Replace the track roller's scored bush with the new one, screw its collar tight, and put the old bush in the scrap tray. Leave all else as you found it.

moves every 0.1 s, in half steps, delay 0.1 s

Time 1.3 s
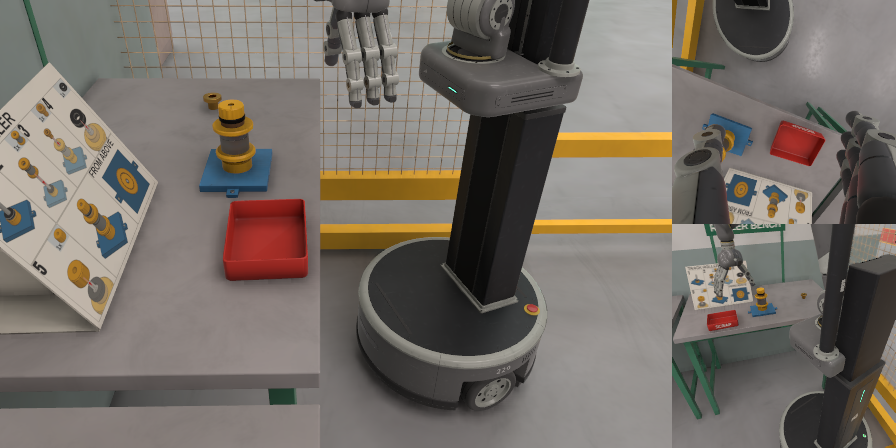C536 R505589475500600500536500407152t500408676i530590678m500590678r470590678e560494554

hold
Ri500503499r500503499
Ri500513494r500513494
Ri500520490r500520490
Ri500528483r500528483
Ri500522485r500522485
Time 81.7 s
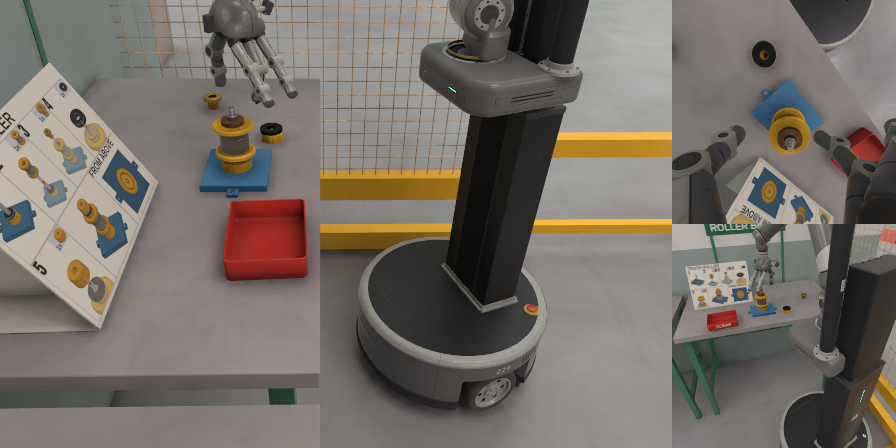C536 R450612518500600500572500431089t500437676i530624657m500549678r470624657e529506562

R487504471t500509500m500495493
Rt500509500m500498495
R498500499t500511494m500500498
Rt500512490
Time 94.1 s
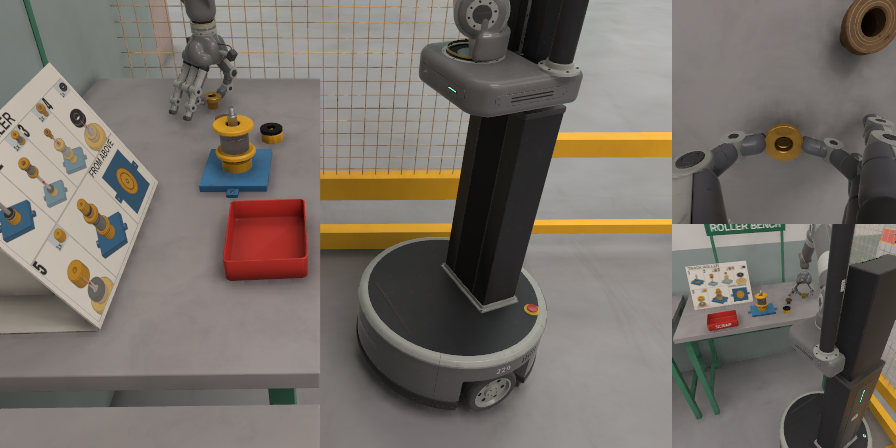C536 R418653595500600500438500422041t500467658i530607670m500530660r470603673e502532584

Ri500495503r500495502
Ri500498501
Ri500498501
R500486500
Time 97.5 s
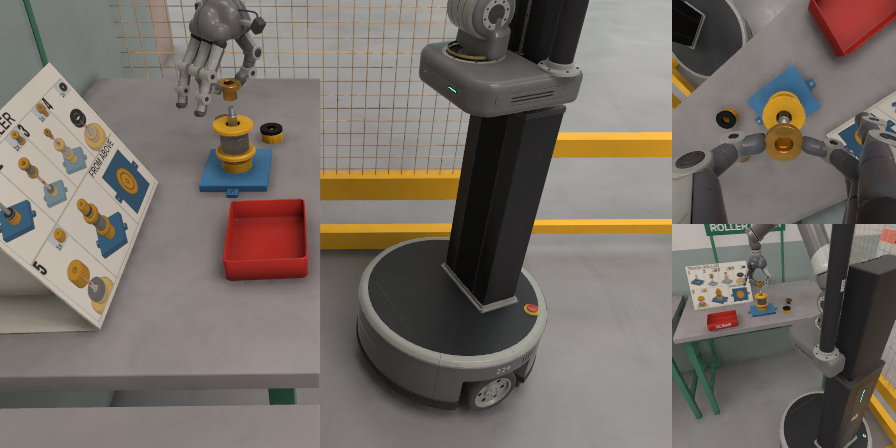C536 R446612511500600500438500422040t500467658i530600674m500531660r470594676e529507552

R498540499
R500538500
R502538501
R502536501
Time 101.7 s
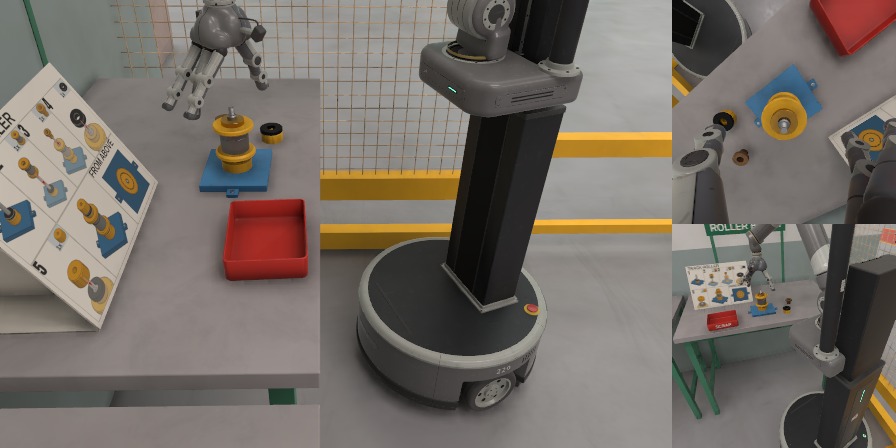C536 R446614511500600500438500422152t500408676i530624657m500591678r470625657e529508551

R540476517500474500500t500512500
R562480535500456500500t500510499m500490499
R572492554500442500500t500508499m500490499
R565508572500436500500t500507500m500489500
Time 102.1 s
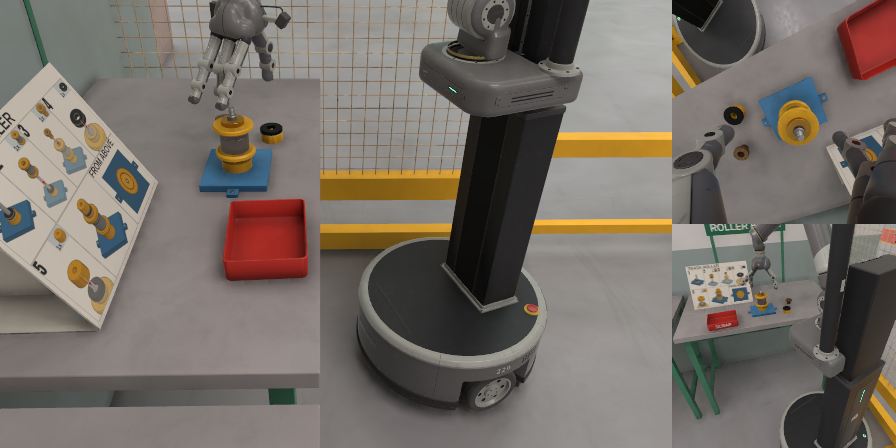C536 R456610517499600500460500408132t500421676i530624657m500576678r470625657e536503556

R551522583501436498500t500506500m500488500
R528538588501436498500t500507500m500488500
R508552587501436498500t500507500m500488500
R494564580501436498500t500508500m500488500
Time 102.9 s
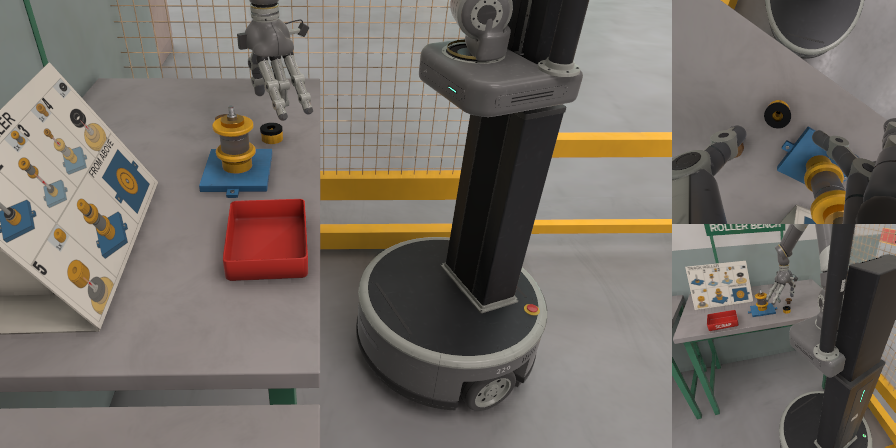C536 R462634548501600500555500417087t500437676i530624657m500548678r470625657e537501570

R496550507500466500500t500510500
R499526502499482502500t500510500
Rt500510500
Rt500504500i500499501m500491499r500499501
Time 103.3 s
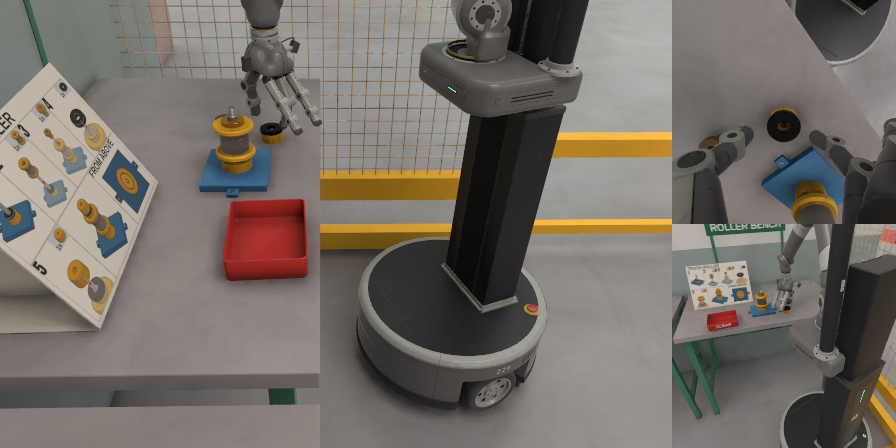C536 R461643550501600500573500431075t500447676i530624657m500545678r470625657e529505572

Rt500502500i500501500m500499500r500500499
R500500500t500505499i500499501m500493499r500499500
Rt500503500i500500499m500504501r500501499
R500500500r500503497
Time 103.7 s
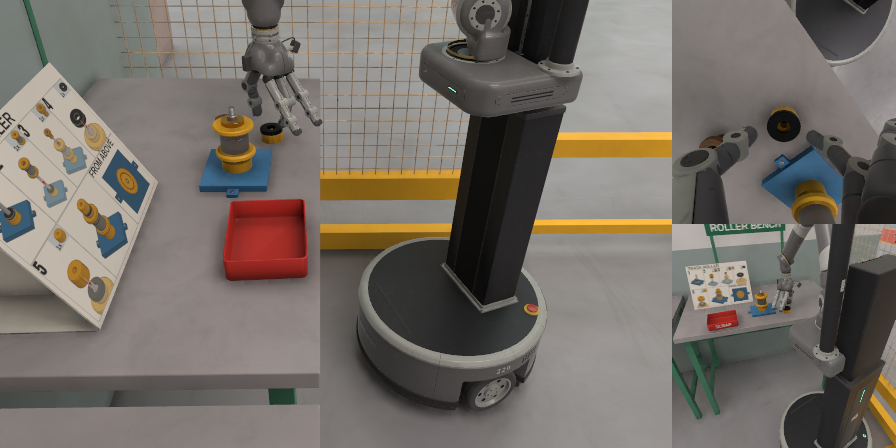C536 R462643550500600500573500431064t500453676i530624658m500540678r470621661e529505572

Ri500504496r500503497
Ri500503497m500502500r500504496
Ri500503497
R500504500t500501500i500504496m500499500r500505496
R500520500t500504499i500504497m500493499r500503497
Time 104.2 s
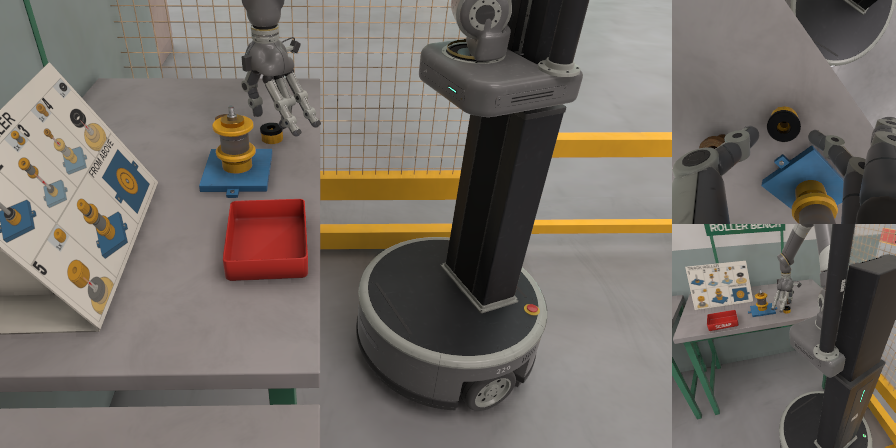C536 R461643550500600500573500431067t500454676i530620661m500544678r470620661e529505572

R500534500t500501500i500505495m500499500r500503497
R500534500t500505499i500504497m500493499r500501499
R500524500t500500501i500503497m500502500r500502499
R501512498t500499500
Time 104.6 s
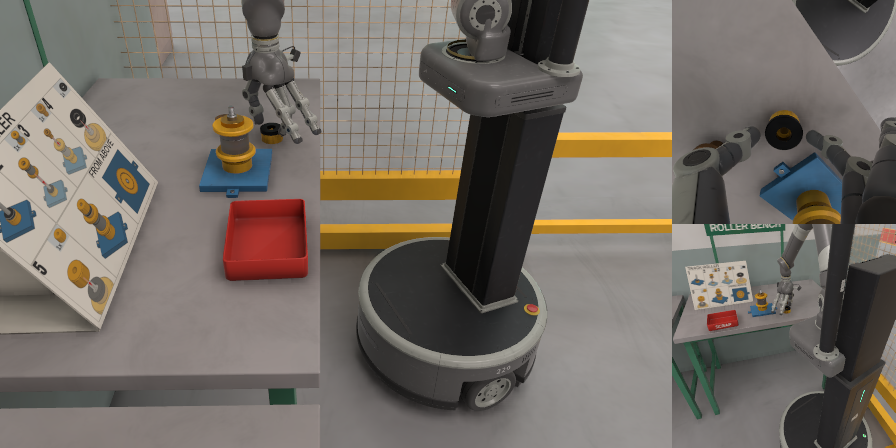C536 R461649550500600500572500431061t500456676i530623658m500540678r470624658e525507572

Rt500499500
R500500500t500499500
Rt500504500m500496500
Rt500512500m500488500
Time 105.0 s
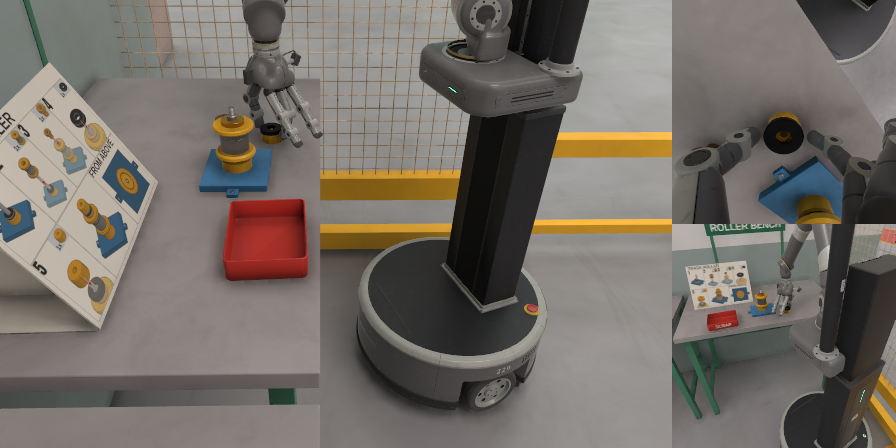C536 R461650550500600500573500431063t500456676i530625657m500542678r470624658e525508572

Rt500508500m500493500
Rt500506499i500498502m500491498r500499500
Rt500512496i500493506m500480494r500497503
Rt500521494m500468489r500494505
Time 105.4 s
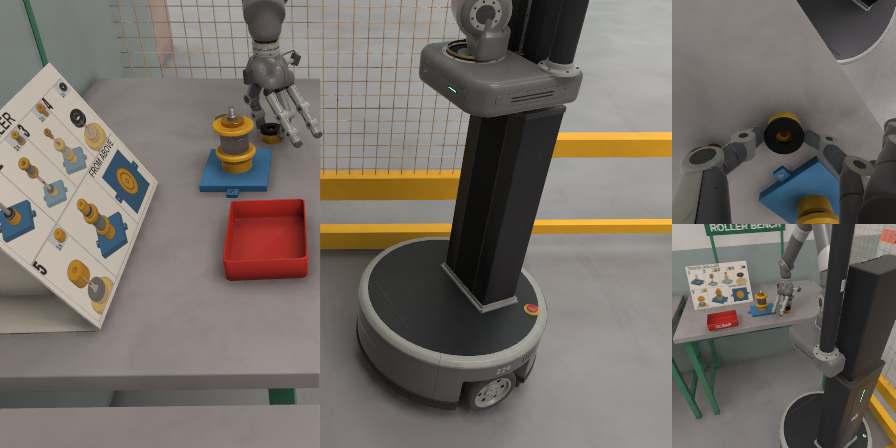C536 R461650550500600500573500431050t500462676i530624657m500535678r470621660e525508572

Rt500522493i500492506m500467488r500493506
Rt500524493i500492506m500465488r500492506
Ri500492506r500492506
Ri500492505r500493505
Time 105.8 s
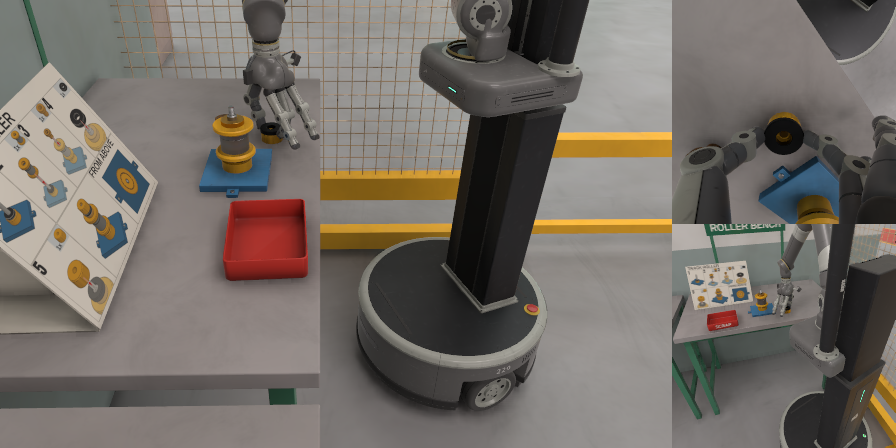C536 R461650550500600500573500431047t500464675i530614665m500534677r470613666e525508572

Ri500492505r500494504
R500496500i500492505r500497502
R500480500i500492505r500498501
R498460499i500492505r500498501
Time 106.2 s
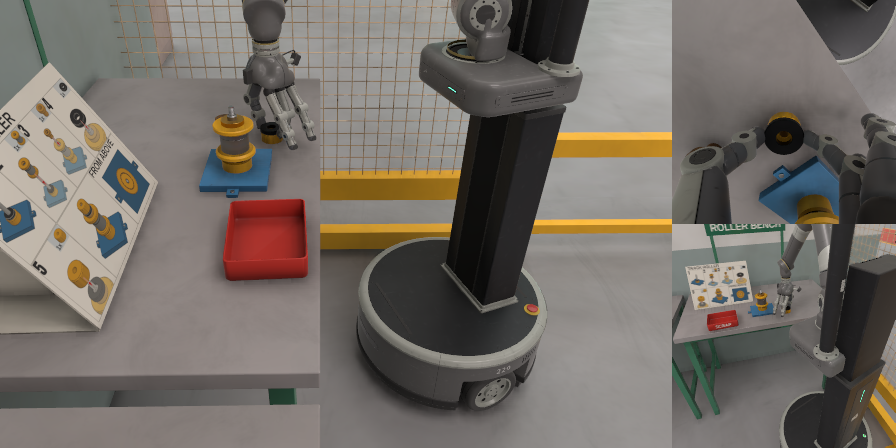C536 R461650550500600500573500431047t500464675i530605671m500534677r470607671e525508572

R496438492
R492422481i500496502r500497502
R486416463
R481420448
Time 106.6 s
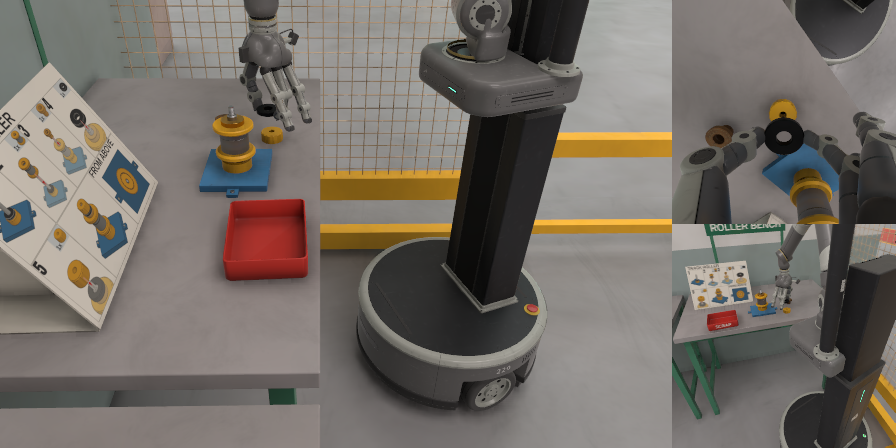C536 R460635547500600500572500431047t500464675i530598676m500534677r470605672e532503572

R475428436
R472436427i500499500r500501499
R470444421
R467450418
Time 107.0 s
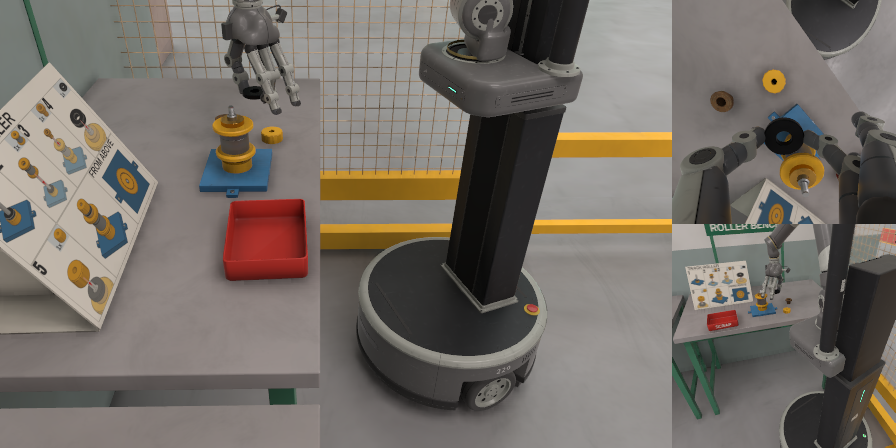C536 R455619532500600500572500431047t500464675i530596676m500534677r470603673e534502568

R467460418i500498500r500498501
R468470422
R476490438r500496502
R485506459
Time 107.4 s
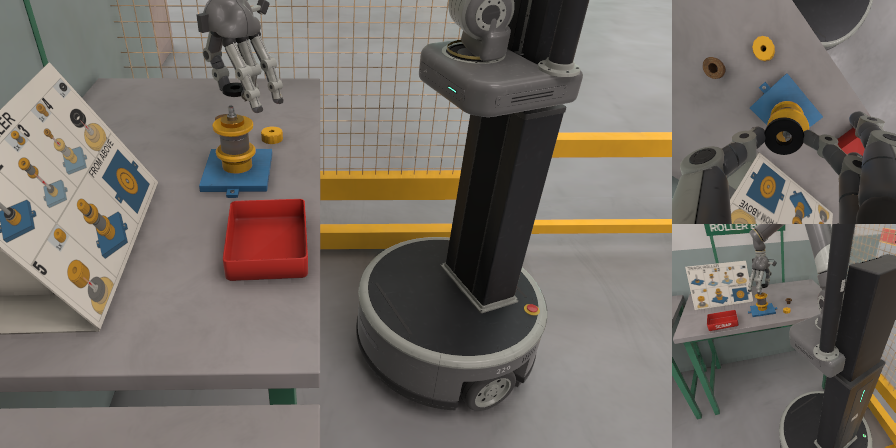C536 R448611515500600500573500431047t500464675i530594676m500534677r470602673e529506561

R492506481
Rr500497501
R500498500
hold
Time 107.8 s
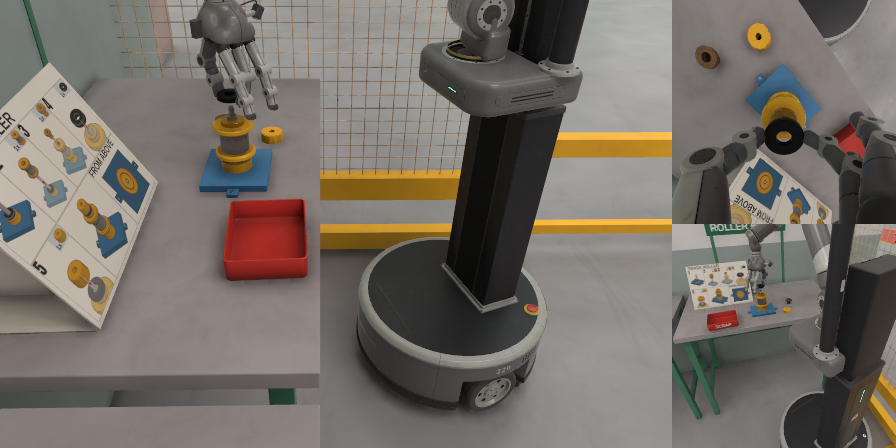C536 R446613511500600500572500431047t500464675i530594676m500534677r470599675e526509558

Rr500497501
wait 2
R499520502
R499538502
R499544502
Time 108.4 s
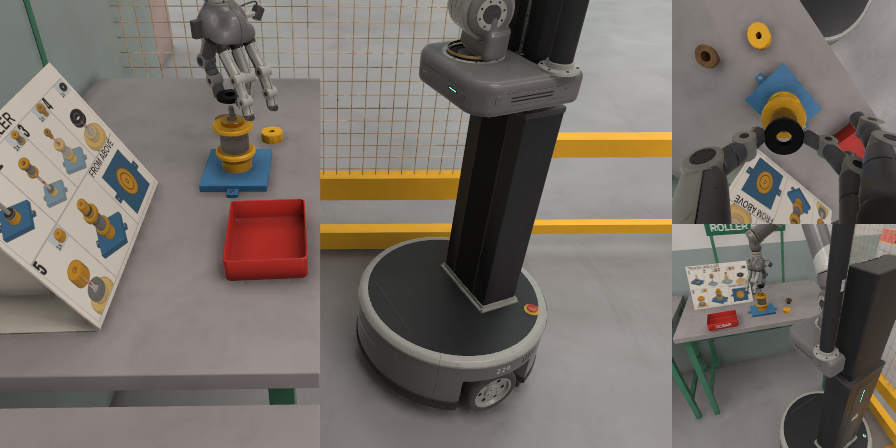C536 R446614511500600500573500431047t500464675i530594676m500534677r470595676e525509558

R500540500
R501530498
R501520498
R500512500
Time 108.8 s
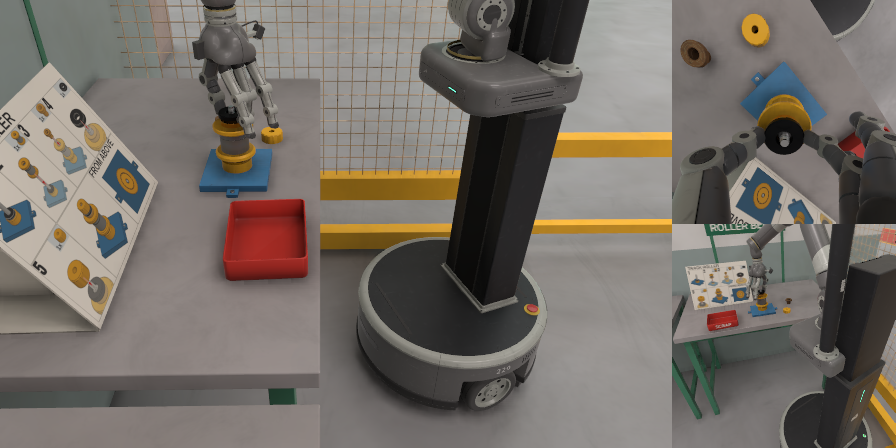C536 R446623511500600500573500431047t500464675i530594676m500534677r470595676e522511558

hold
hold
R500500500
hold
hold
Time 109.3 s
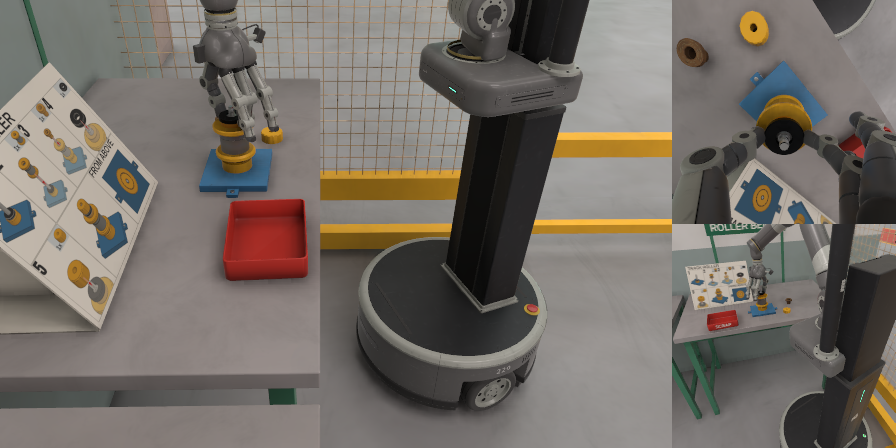C536 R446624511500600500572500431049t500463675i530594676m500535678r470595676e522512557

hold
R500500500
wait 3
Rt500516496m500475493
Rt500505499m500492499
Rt500499500m500501500
Rt500498500m500502500
Rt500497500m500503500
Rt500497500
Rt500497500i500504498m500502500r500504498
Ri500510495r500510495
Ri500516492m500502500r500517491
Ri500521488r500516490
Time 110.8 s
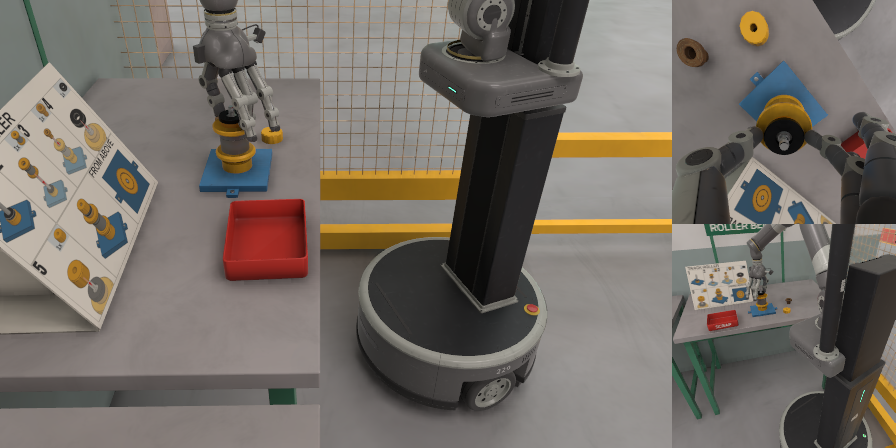C536 R446624511500600500573500431056t500459675i530600673m500539678r470601673e522512557

Rt500499500r500516489
Ri500513491r500513490
Ri500508493r500510492
R500494500t500496500i500506495m500504500
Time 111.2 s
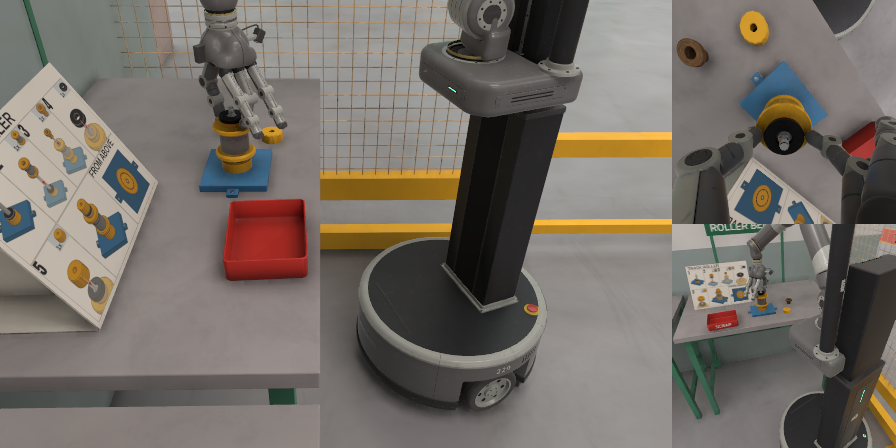C536 R446624511500600500573500431058t500459675i530620661m500540678r470620661e522512557

R500472500
R502448504500498500500
R509440523500494500500r500501499
R517450542500490500500
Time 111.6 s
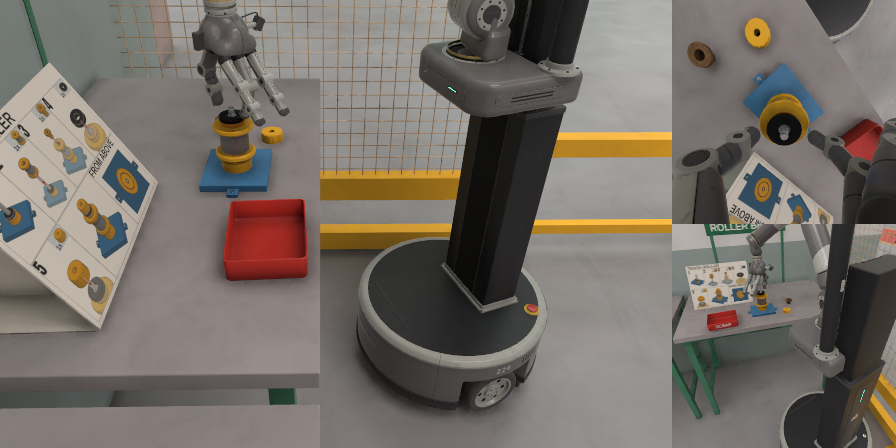C536 R447616511500600500574500432064t500455675i530625657m500543678r470624657e524510558

R525494564501488498500
R530538577501488498500
R530560579500490500500
R530564577500490500500
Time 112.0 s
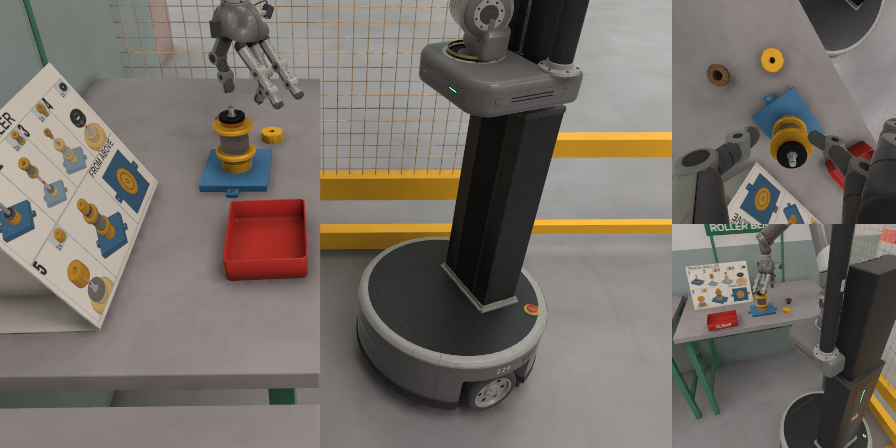C536 R452618526500600500579500439065t500455675i530624657m500543678r470625657e531504565

R530568574500488500500
R527572571500488500500
R526572566501488498500
R523568557501488498500
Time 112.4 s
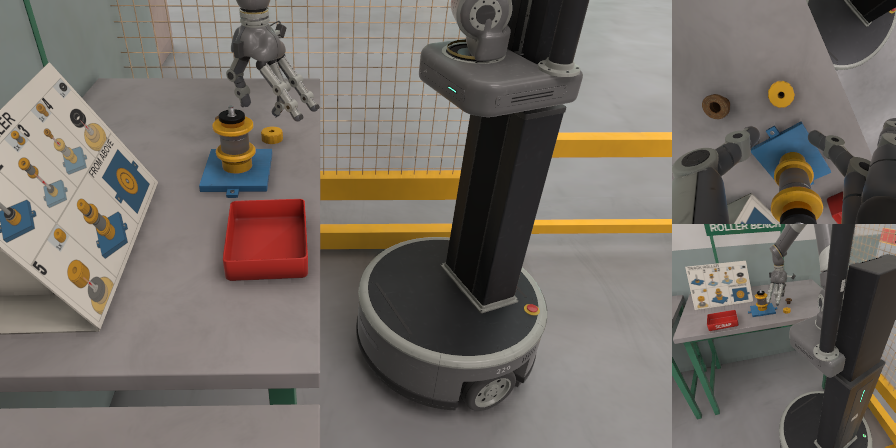C536 R458634542500600500584500446065t500455675i530624657m500543678r470625657e531504571

R515558541500492500500
R509544523502494501500
R505522509
R503506503500500500500
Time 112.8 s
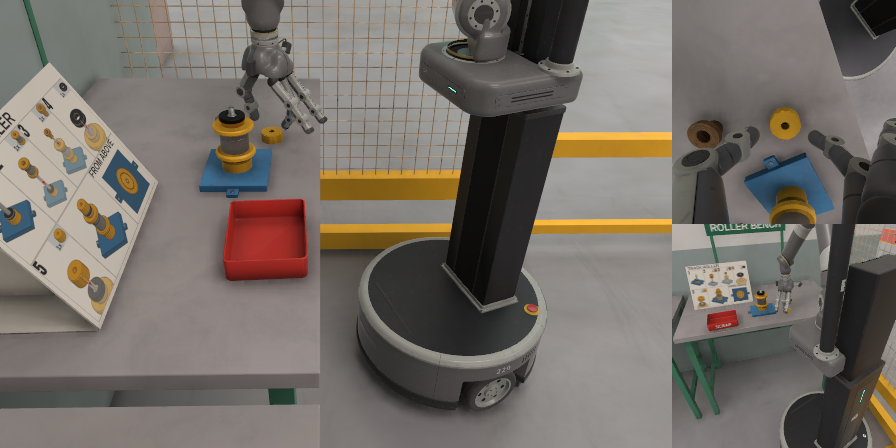C536 R461645550500600500588500452065t500455675i530624657m500543678r470625657e527506574

hold
hold
hold
hold
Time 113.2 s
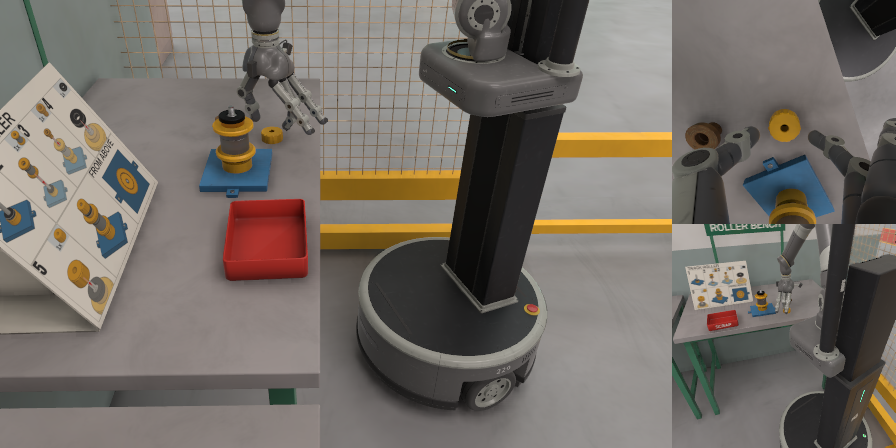C536 R462645550500600500587500451065t500455675i530624657m500543678r470625657e527506574

hold
R501520498m500499500
R501540498t500504500i500499501m500494499r500498502
R501540498t500501500i500500499m500498500r500501500
R500526500t500505500i500499501m500493499r500498502
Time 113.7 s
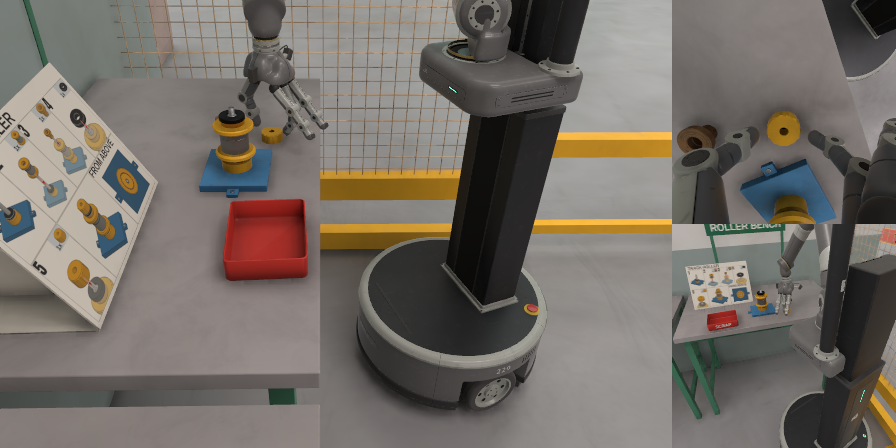C536 R462650550500600500587500451063t500455675i530624657m500542678r470624657e524508574

R502512501t500500501i500502498m500501501r500501499
R500504500
Ri500503497r500501499
Rt500504500i500502498m500496500
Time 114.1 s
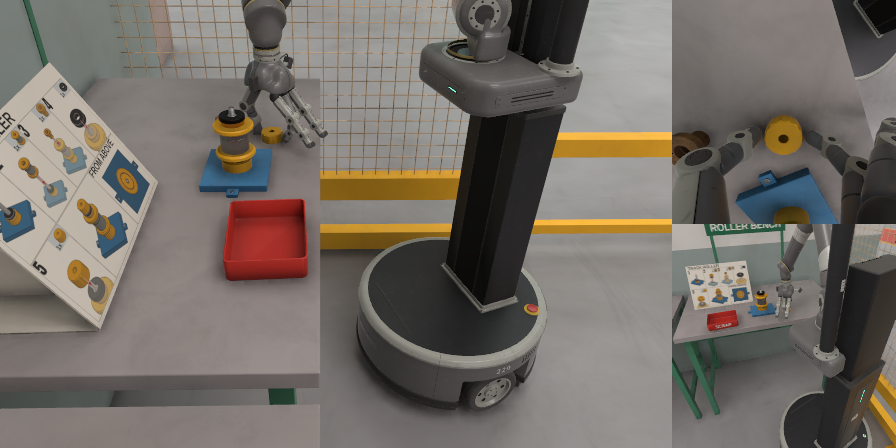C536 R462653550500600500587500451060t500457676i530623659m500540678r470624657e522510574

Rt500512500m500488500
Rt500512500
Rt500507498i500501499m500491498r500498502
Rt500512496i500498501m500481494r500494505
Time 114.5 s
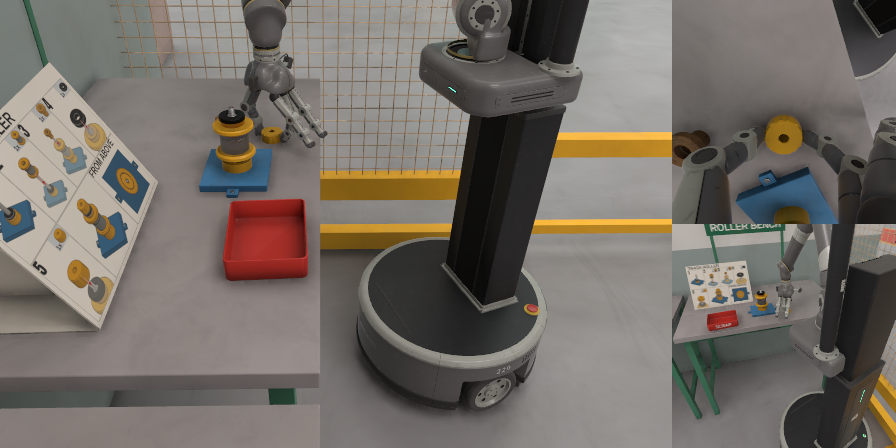C536 R462653550500600500587500451047t500464677i530622659m500534679r470625657e522510574

Rt500520493i500495504m500468488r500493506
Rt500522493i500493506m500466487r500492506
Rt500524493i500494504m500465487r500492506
Ri500495503r500492506
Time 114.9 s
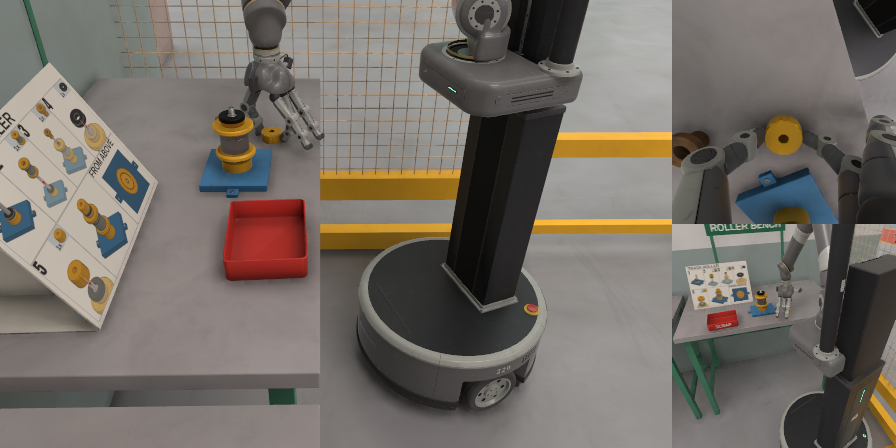C536 R462654550500600500587500451045t500465675i530614666m500533678r470617663e522510574

Ri500496503r500492505
Ri500493505r500492505
R500494500i500493504r500492505
R500478500i500499501r500492505
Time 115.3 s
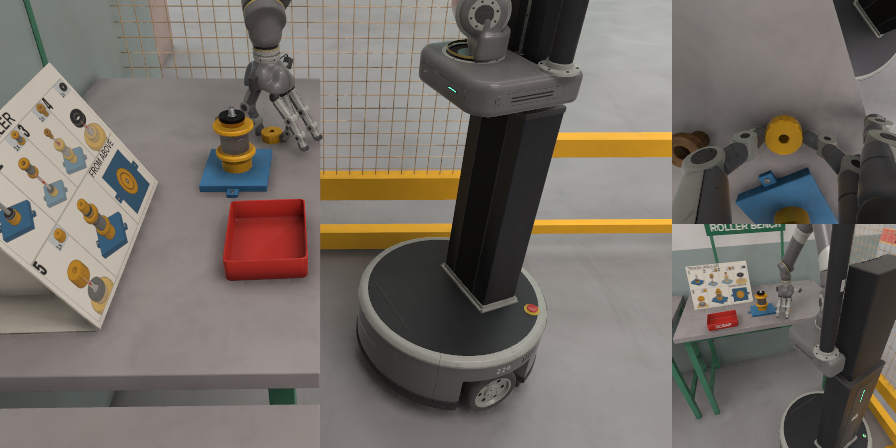C536 R462654550500600500587500451045t500465675i530607671m500533678r470607670e522510574

R498456496500498500500i500502499r500492505
R494432485500496500500i500499500r500493503
R487414469500494500500i500500499
R481410453500490500500
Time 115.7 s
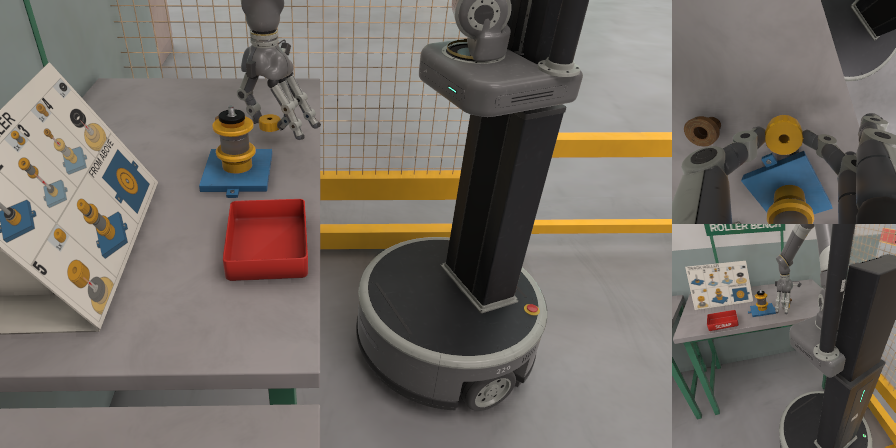C536 R461642548500600500588500453045t500465675i530604673m500533678r470598675e527506574

R479412441500488500500i500506496r500498501
R474418434500490500500
R472420430500490500500
R472424427501488498500
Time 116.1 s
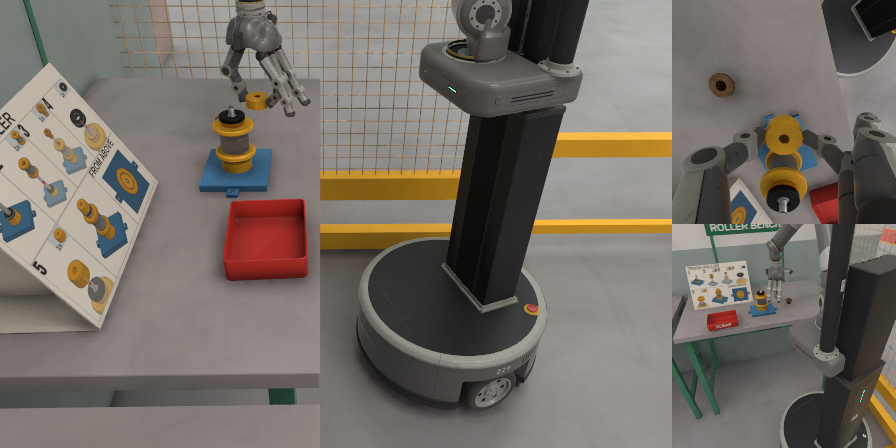C536 R456623535499600500592501461044t500465675i530603674m500533678r470595676e533503571

R470428423500488500500
R467438421500490500500
R469452425500490500500
R477486443500490500500
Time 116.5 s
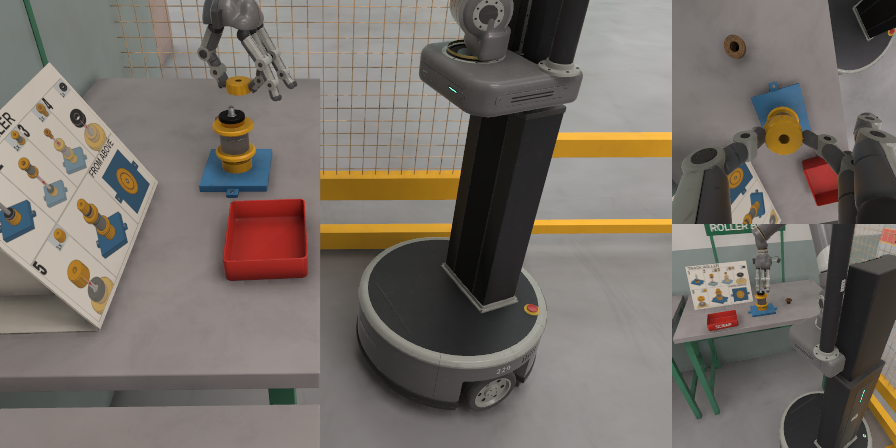C536 R449609518500600501595500469044t500465675i530603673m500533678r470595676e530505565

R487514466500494500500
R494516485
R498504496
hold
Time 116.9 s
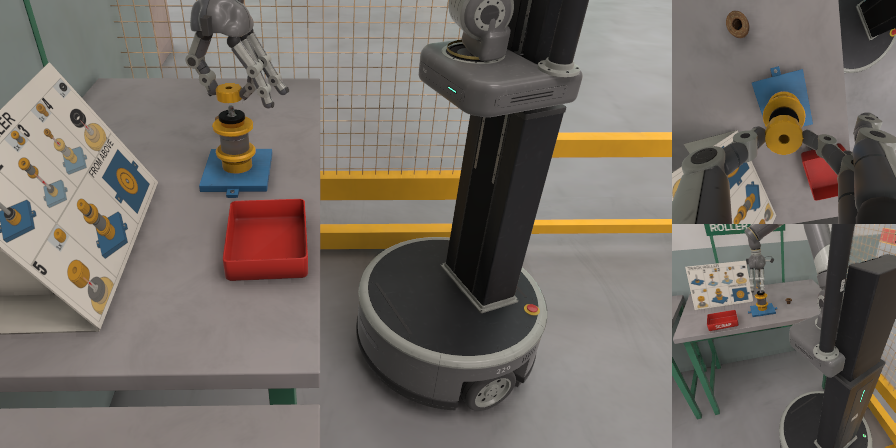C536 R446610511500600501596500472044t500465675i530603673m500533678r470595676e525509561

hold
hold
hold
hold
R501510498500482500500
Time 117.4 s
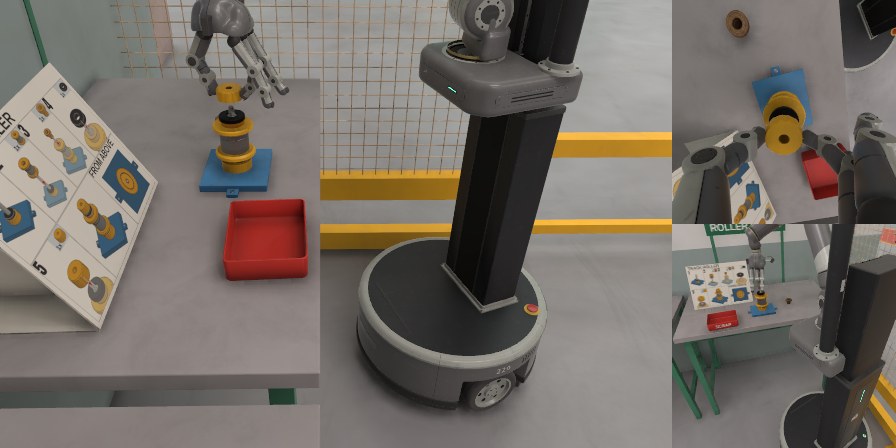C536 R446610511500600500596500472044t500465675i530603673m500533678r470595676e525509561

R500522497500466500500
R500526500500464500500
R499522502499468502500
R502516501499482502500
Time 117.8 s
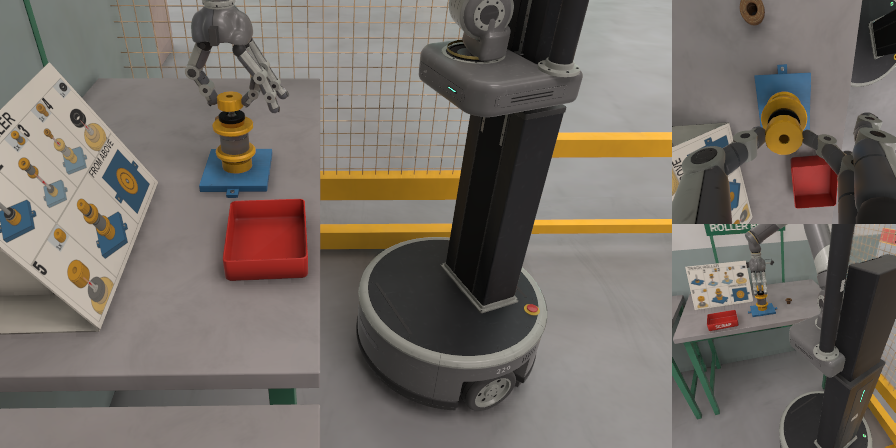C536 R446615510500600501600500495044t500465675i530603673m500533678r470595676e523510562

R500512500
R500508500
hold
hold
R500500497500544500500
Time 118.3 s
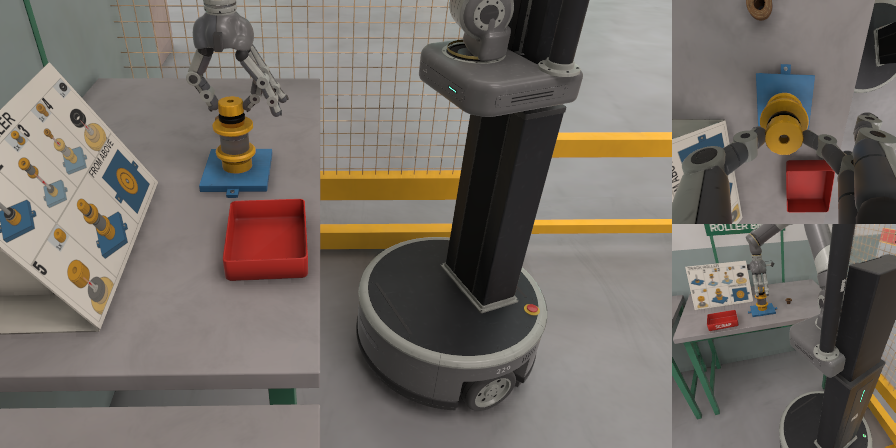C536 R446617511500600500600500500044t500465675i530603673m500533678r470595676e522511563

R500500497500590500500
R501500498500604500500
R501500498500604500500
R501500498500604500500
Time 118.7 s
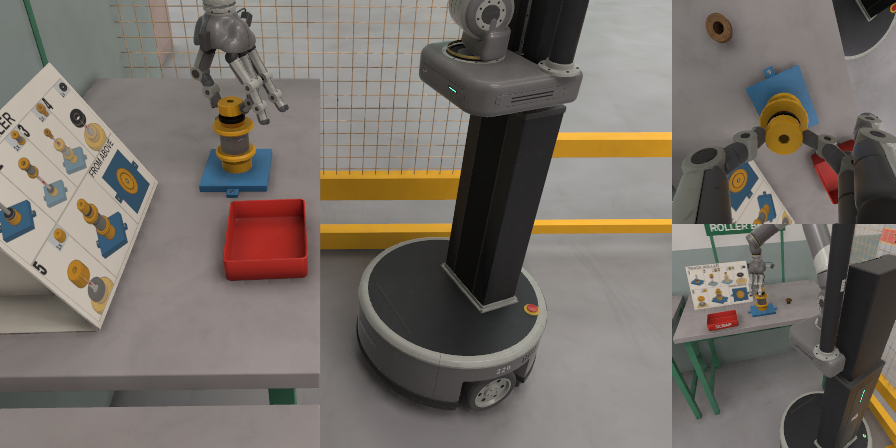C536 R446617511500600500586500449044t500465675i530603673m500533678r470595676e523510560

R501500498500604500500
R501500498500604500500
R501500498500604500500
R501500498500604500500
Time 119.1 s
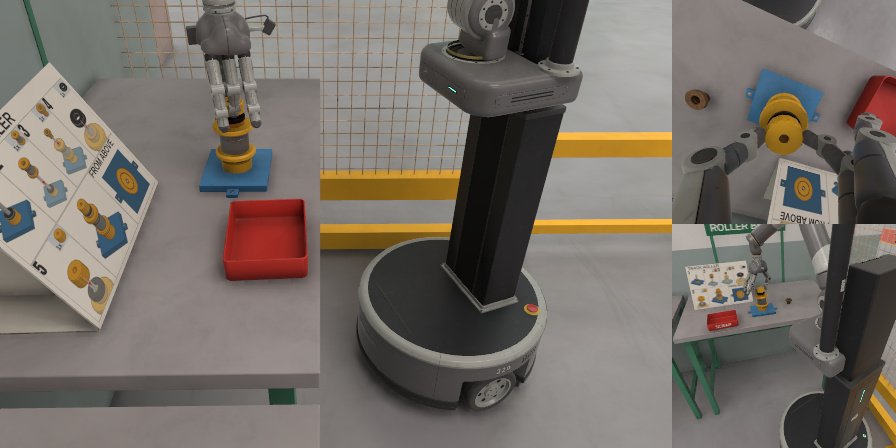C536 R446617511500600500522500403044t500465676i530603673m500533678r470595676e525509555

R501500498500604500500
R501500496500604500500
R501500496500604500500
R501500496500604500500
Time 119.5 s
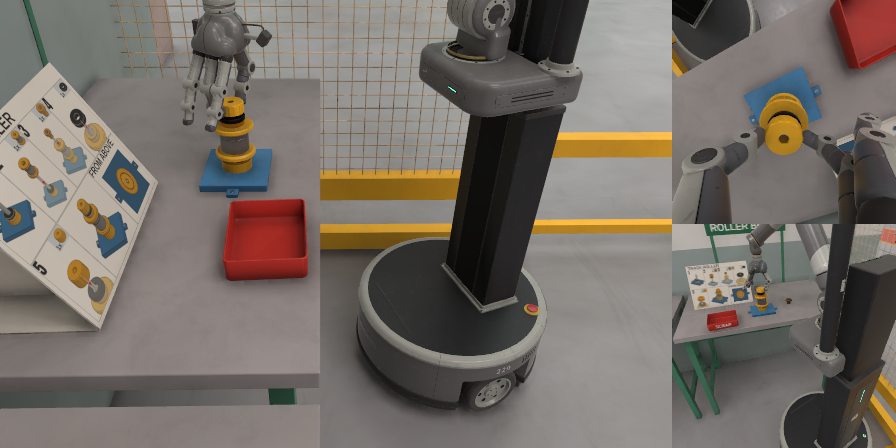C536 R446618511500600500445500416044t500465676i530603673m500532678r470595676e528509550

R501500496500604500500
R501500496500604500500
R501500496500602500500
R501500496500604500500
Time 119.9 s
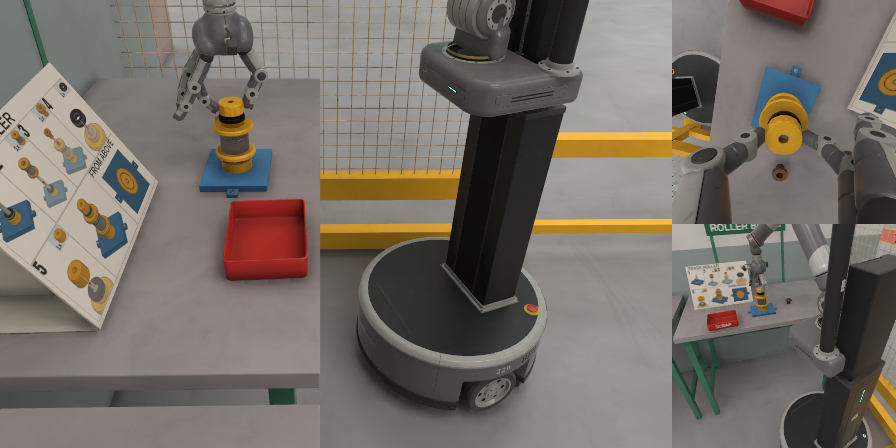C536 R446618511500600500402500482044t500465676i530603673m500533678r470595676e530509546

R500500497500604500500
R500500497500604500500
R500500497500602500500
R500500497499604502500
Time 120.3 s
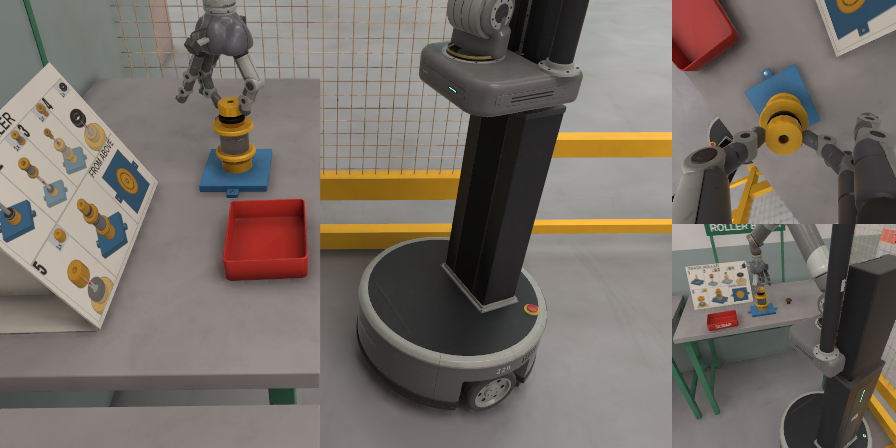C536 R446618511500600500419500558045t500465676i530603673m500533678r470595676e532509540

R500500497499604502500
R498500496500604500500
R498500496500608500500
R500500497500608500500e512512461
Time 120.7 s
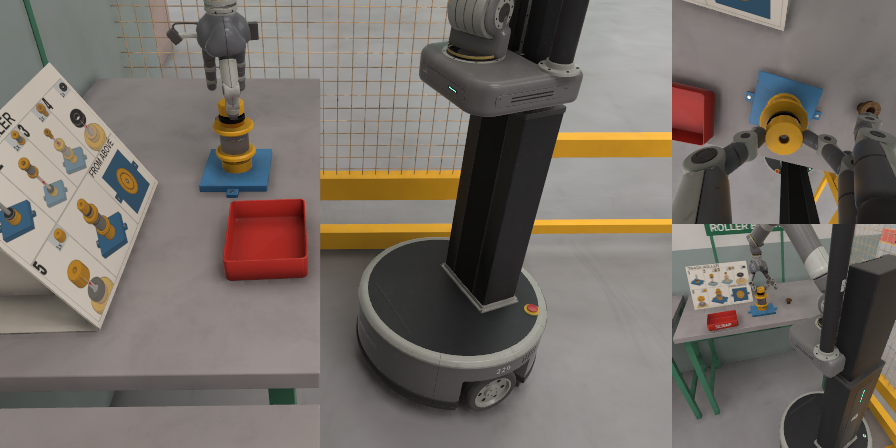C536 R446618511500600500486500599044t500465676i530603673m500533678r470595676e534510535

R500502497500608500500t500519495m500470490
R500502497500608500500t500508498i500502499m500487497
R498502499500608500500t500499500i500501500m500500501
R498502499500576500500t500498500m500501500
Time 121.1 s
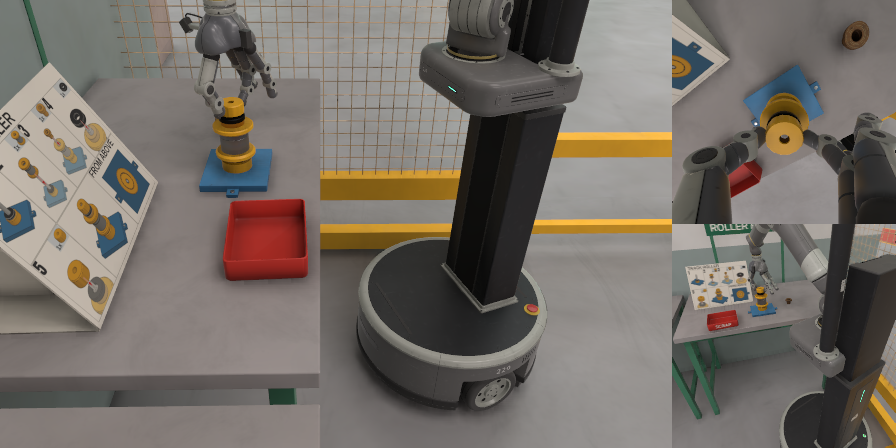C536 R446618511500600500564500577045t500465676i530603674m500534678r470595676e537513527

R500502500500530500500t500497500m500502500
Rt500496500i500499501m500502499
Rt500493500i500509494m500505499r500512494
R500500500i500512492m500505500r500519489
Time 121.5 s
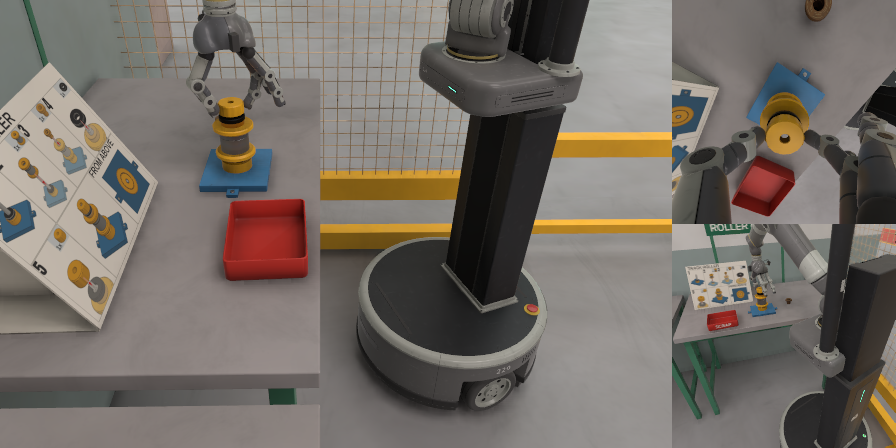C536 R446618510500600500587500550051t500463676i530604673m500537678r470595676e538515523

R500500500t500496500i500516488m500503500r500523486
Ri500512491r500516489
R499502502i500506495r500511491
Ri500505496r500505495
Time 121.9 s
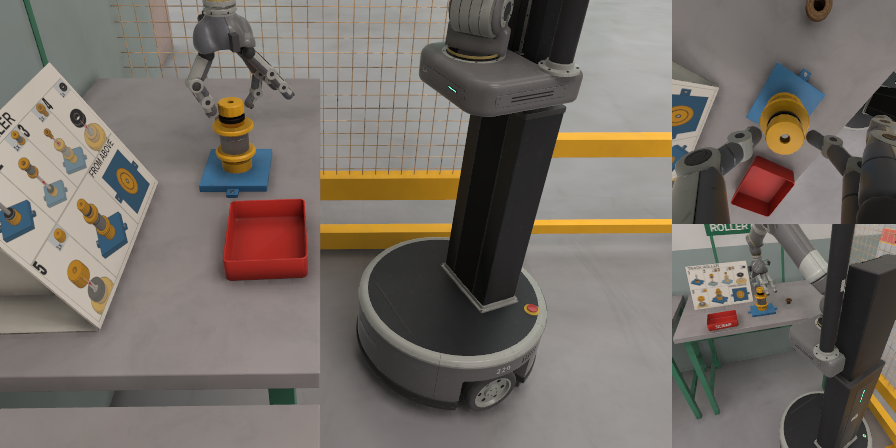C536 R446618510500600500586500551060t500457676i530616664m500541678r470619662e538515523

Ri500506494r500505496
Rr500508492
Ri500503497r500508493
R500498500500486500500i500505496r500505496
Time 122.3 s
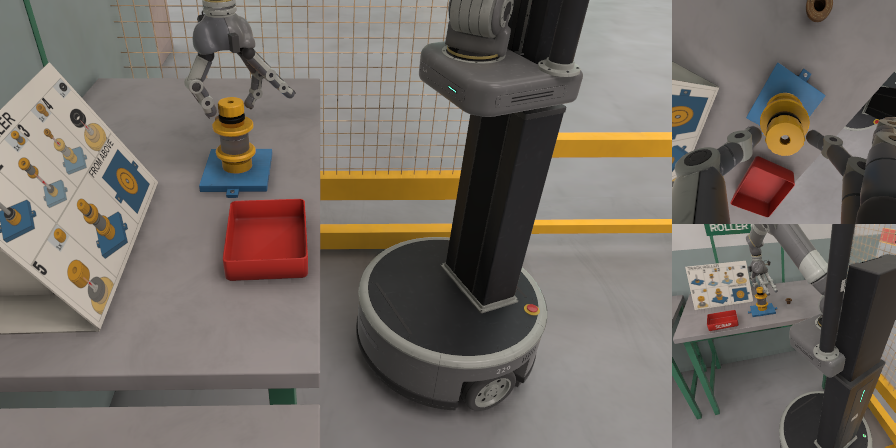C536 R446618510500600500586500551060t500457676i530620661m500541678r470620661e538515523

R502496501500444500500r500504496
R500496503500406500500r500501499
R500498503500394500500
R500498500500392500500
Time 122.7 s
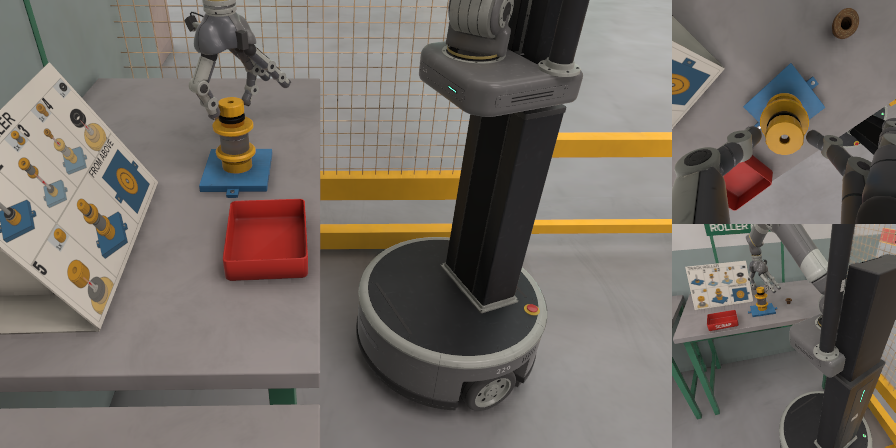C536 R446618511500600500560500580060t500457676i530624657m500541678r470625657e537513527

R500500500500392500500
R500500500500392500500
R502500501500394500500
R502500501500396500500
